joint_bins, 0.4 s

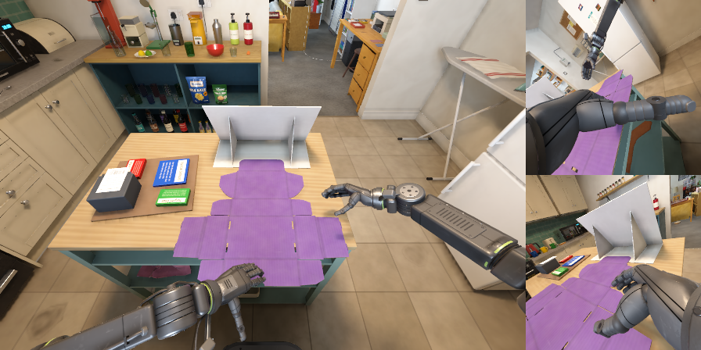R joints 36 58 -56 82 136 -43 -17, 507 -213 961, -26 82 -51, 96 28 -4, 65, tips 13 3 104, 18 79 106, 3 80 105, -10 80 102, -24 81 89. L joints 1 50 -58 135 9 -41 20, 279 41 896, 14 -21 -97, -56 79 -25, 81, tips 92 9 59, 18 -89 104, 3 -90 105, -10 -90 102, -24 -88 86. Torso joints 823. Base. Head 0 47. Camera 132 -1 1493, 68 0 -73, 0 -100 0

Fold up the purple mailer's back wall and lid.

133 116 123 111 137 137 170 175 128 128 128 128 126 128 128 125 128 128 126 128 129 124 129 122 122 126 104 121 149 125 242 134 121 114 128 128 128 128 128 128 128 128 128 128 128 128 128 128 128 128 128 128
